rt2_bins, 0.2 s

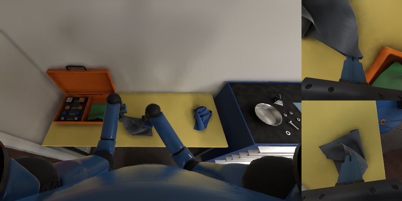R 399 24 118, 4 15 -99, -99 16 -2, 2. L 494 205 80, 7 0 -100, -16 99 -1, 3. Base. Head 0 57. Camera 100 0 887, 54 0 -84, 0 -100 0

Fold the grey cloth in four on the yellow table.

0 130 123 137 132 121 131 255 124 130 142 124 123 154 240 128 128 128 128 128
